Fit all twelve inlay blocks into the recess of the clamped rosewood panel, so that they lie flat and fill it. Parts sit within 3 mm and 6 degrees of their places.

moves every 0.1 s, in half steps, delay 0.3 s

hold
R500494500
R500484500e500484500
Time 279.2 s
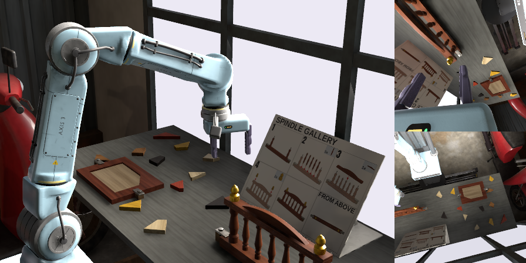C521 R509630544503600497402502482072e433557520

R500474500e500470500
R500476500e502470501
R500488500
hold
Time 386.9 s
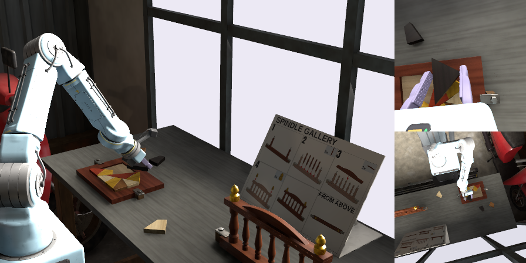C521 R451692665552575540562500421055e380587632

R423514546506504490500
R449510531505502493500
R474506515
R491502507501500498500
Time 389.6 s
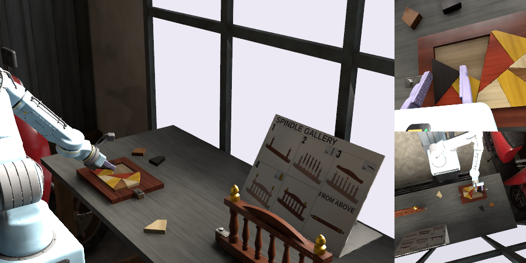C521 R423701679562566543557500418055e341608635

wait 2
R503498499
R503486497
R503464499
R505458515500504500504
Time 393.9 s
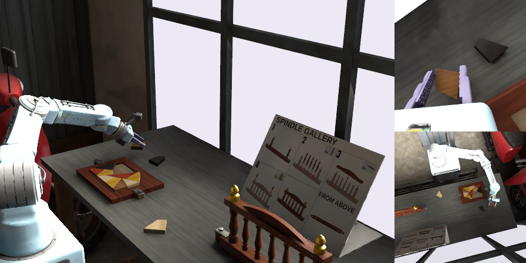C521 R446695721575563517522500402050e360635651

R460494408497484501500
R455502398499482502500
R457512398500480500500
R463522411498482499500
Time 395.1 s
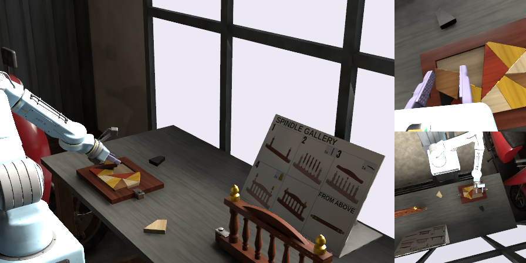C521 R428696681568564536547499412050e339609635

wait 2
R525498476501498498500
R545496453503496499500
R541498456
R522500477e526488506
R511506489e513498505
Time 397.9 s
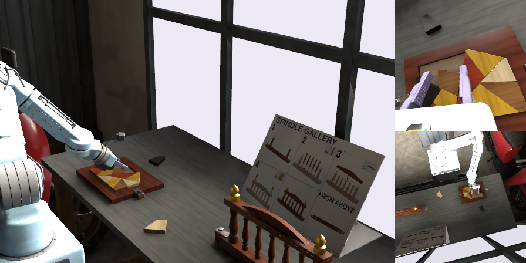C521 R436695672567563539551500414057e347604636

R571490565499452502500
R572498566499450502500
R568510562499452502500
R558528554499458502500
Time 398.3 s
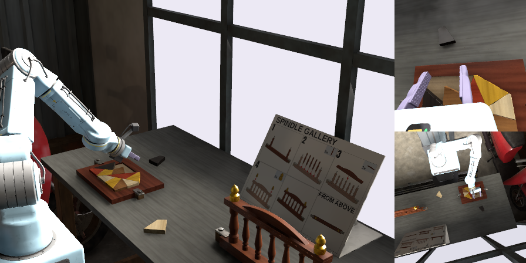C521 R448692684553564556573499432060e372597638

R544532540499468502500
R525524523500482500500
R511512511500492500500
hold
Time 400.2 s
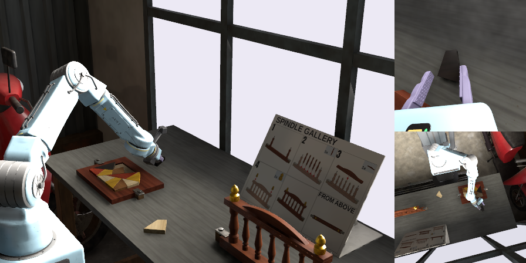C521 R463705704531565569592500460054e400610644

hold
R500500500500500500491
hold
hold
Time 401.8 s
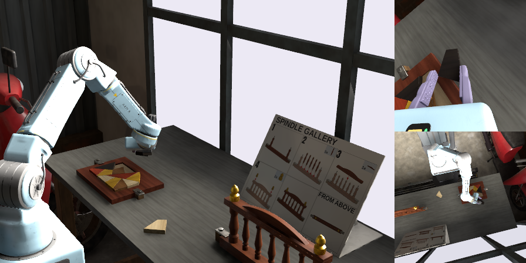C521 R449691695483565574597500523045e413595632

R484516487499478502500
R493506495500490500500
hold
hold
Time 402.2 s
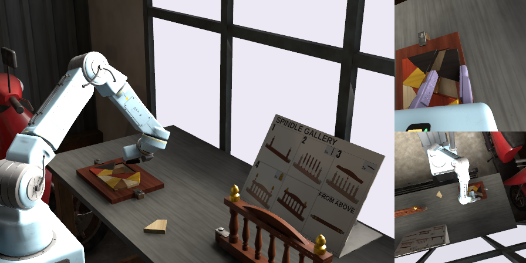C521 R441696689457565562583501556045e418599633

hold
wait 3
R503500476
R508500454500502500500
R508500458
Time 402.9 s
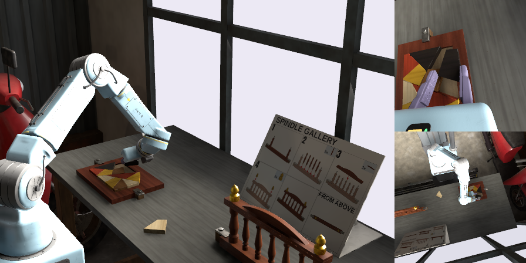C521 R440696689455565561581501558045e418600633

R503502476
R502506490
R502508494
R501516498
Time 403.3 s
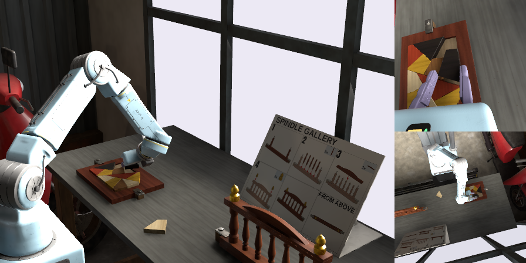C521 R442697681456565562582501557045e420597630

R500520500
R499514497
R499504493
hold
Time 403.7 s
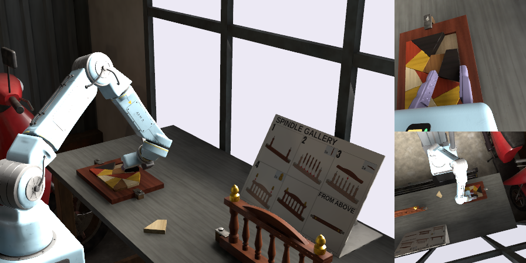C521 R442700680456565562582501557045e421599631

R499502497
R500504500
R500506500
hold
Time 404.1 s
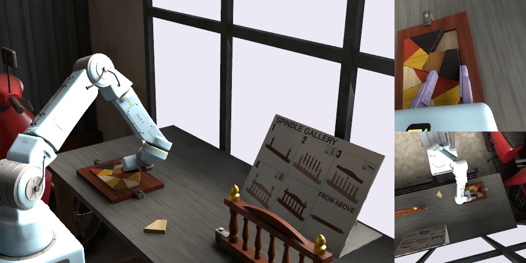C521 R442700679456565562582501557045e421599631

hold
hold
R500500500500500500510
R500500500500500500506
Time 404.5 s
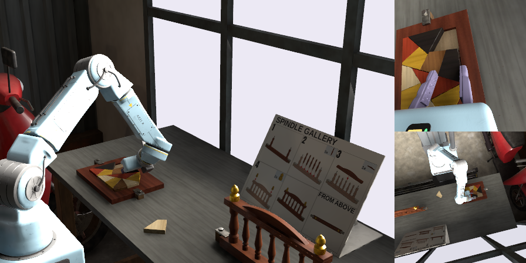C521 R442701679456565562582501557045e422600631

hold
hold
hold
R501498503
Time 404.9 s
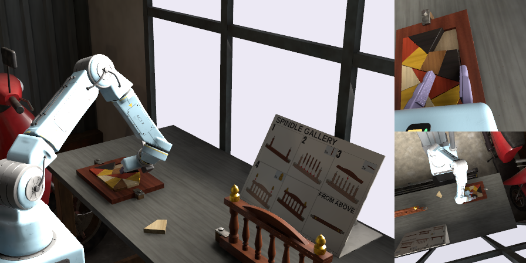C521 R442701679456565562582501557051e422600631

R501486503
R502462501
R508456481500504500521
R518474449500510500500
R529488417500516500500e512472470
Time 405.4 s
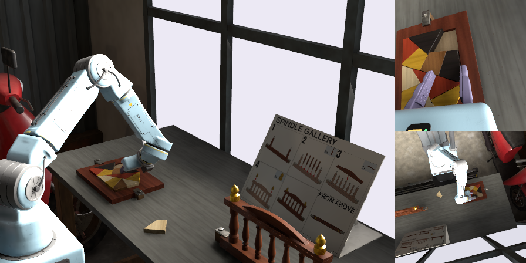C521 R442699680456565562582501557051e421597630

R537490392498520499500e519470464
R542490381498520499500e528470457
R543492377498522499500e533474455
R543496377498522499500
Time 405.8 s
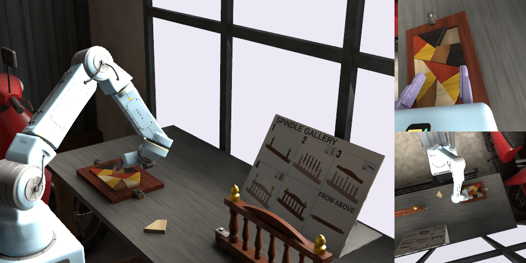C521 R446693666462565565587501550072e423590623

R543498379498522499500
R544500375496524498500
R544500375496524498500
R543502377498522499500e554504453
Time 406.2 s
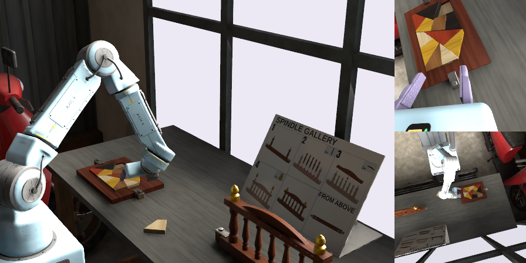C521 R455691640473566570594501535072e432586613

R545506374497522501500e559512451
R541512377497522501500e563516446
R544518375497524501500e567524441
R540522387497522501500
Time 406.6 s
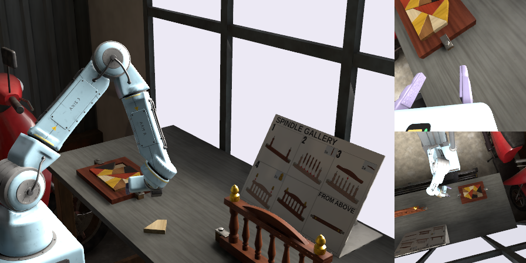C521 R464692613486567573598501518072e443586602

R534522401498518499500
R526518426498514499500
R516512455
R508504481498504499500
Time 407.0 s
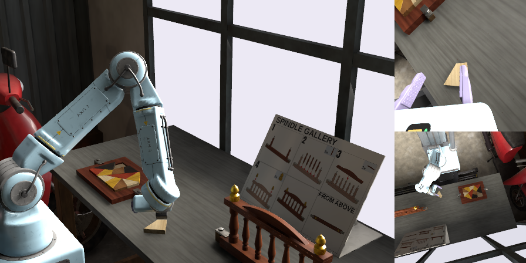C521 R472695588498569573600501501072e456592589

R502502494
hold
hold
hold
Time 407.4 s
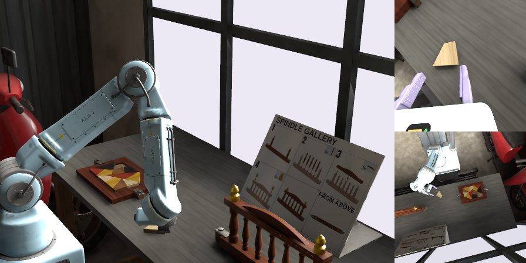C521 R475697579503569572600501496072e459594585

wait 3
R493518523
R486536544
R489536539
R496522520
R500512506
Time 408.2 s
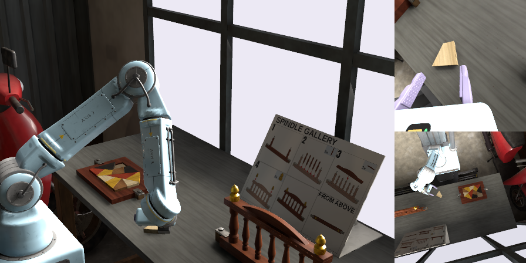C521 R474700582503569572600501496072e460596588

R499506502
R498502499
R498502499500500500487
hold
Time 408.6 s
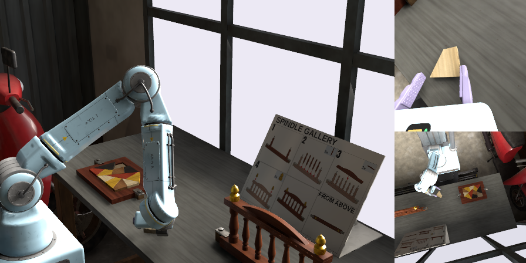C521 R473705586503569572600501496072e461599590

hold
hold
R500498500500500500493
hold
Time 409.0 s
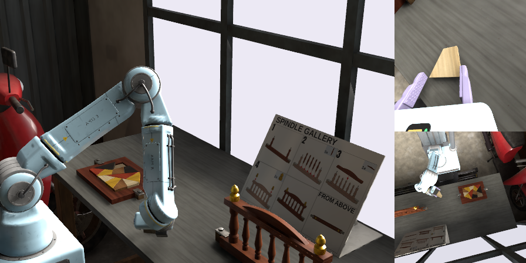C521 R473705586503569572600501496063e461599590

R500494500
R500466500
R498438506500498500500e457446504
R489448532500492500500e452454524
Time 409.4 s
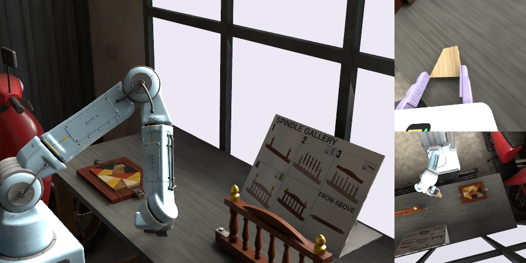C521 R473705586503569572600501496062e461599590

R481474568500488500500
R471484598500482500500
R463482617500478500500
R462486621500478500500
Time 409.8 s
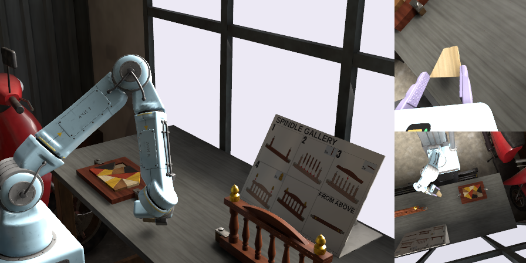C521 R472695591500570572600501499062e451590594

R464490621500476500500e438490557
R463494623500476500500e440496558
R460498624500476500500e445502551
R462498621502478501500e451506545
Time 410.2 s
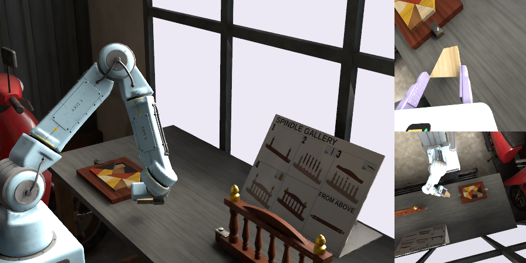C521 R464692616489570571599501515062e438585606

R461498622502478501500
R462502625500478500500
R461506622500476500500
R463510619500476500500
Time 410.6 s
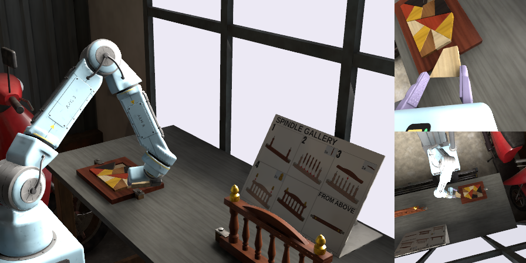C521 R457692642476570568595501532062e427586617

R463514619502478501500
R469518604502482501500e477542545
R476516585501484498500
R483512558501488498500
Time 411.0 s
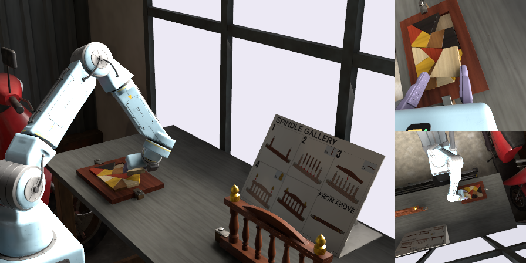C521 R449693669464570562587502549062e420592626

R490506530
R498502510
R499500502500500500500
hold
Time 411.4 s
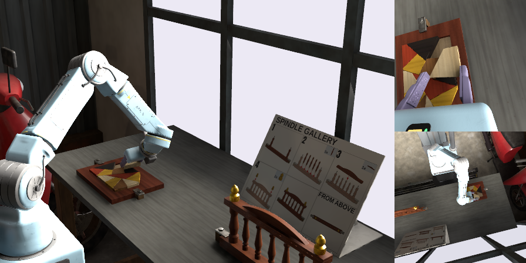C521 R444696685458570558582501558062e418599633

hold
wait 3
R470498516
R445498529
R446500528
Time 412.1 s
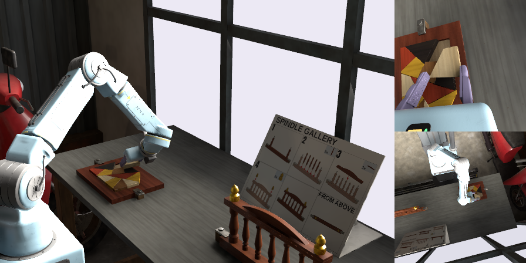C521 R444697686458570558582501558062e418599633

R472504515
R489506506
R492508503
R497514501
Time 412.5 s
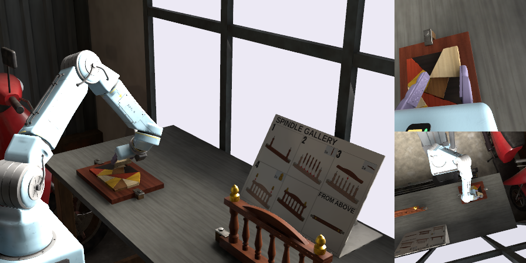C521 R435697691458570558582501558062e412598634

R500520500
R499514497
R498506495
hold
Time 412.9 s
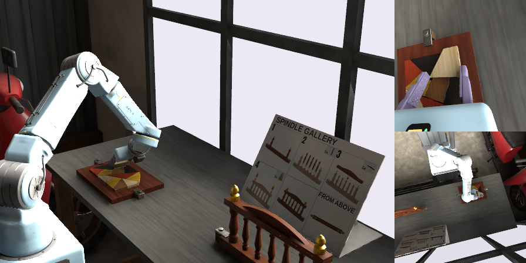C521 R434700691458570558582501558062e412600636

R501502498
R501502498
R501504498
R500504500
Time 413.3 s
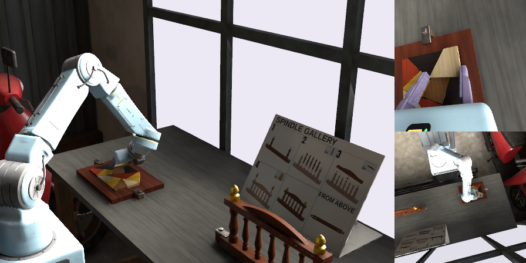C521 R434701691458570558582501558062e412600636

hold
hold
hold
R500500500500500500510
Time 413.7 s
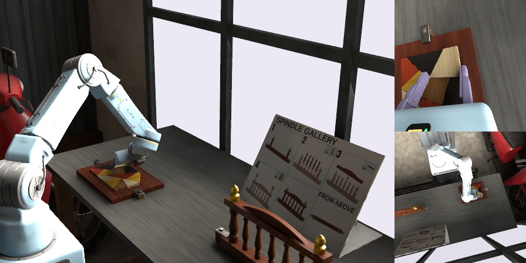C521 R434701691458570558582501558062e412601636

R500500500500500500506
hold
hold
hold
R502498501
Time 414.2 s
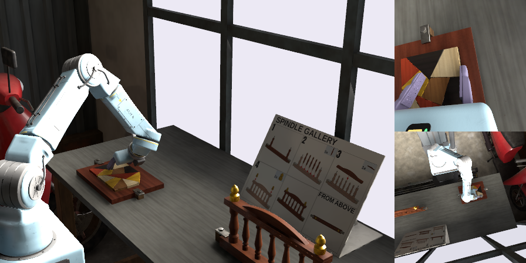C521 R434701691458570558582501558068e412601636

R502486501
R502466501
R504444495500500500504
R510424485
R518408473501500498500
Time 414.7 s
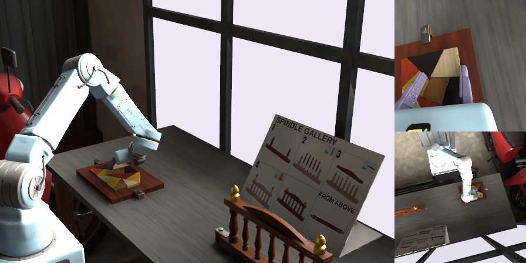C521 R434699691458570558582501558068e412598635

R522394468e486432449
R518406473e486444454
R511442483e492468471
R506472491
